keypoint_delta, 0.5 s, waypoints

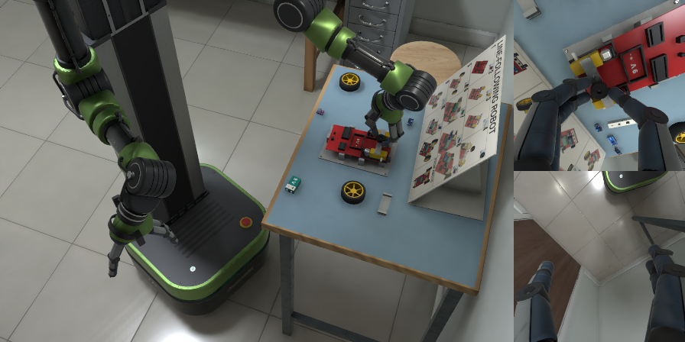R -304 1078 595, 0 100 0, 82 0 58, 126, tips 0 -75 146, 12 74 147, -12 74 147. L 286 1181 999, 0 100 0, -66 0 75, 24, tips 0 21 145, 12 -20 147, -12 -20 147. Base. Camera 2059, -4 80 60, 100 5 0

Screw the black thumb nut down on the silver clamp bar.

R500500500t500500500i500500500m500500500 L501501500525499489474499510t500488496i500512497m500511497 B500500500
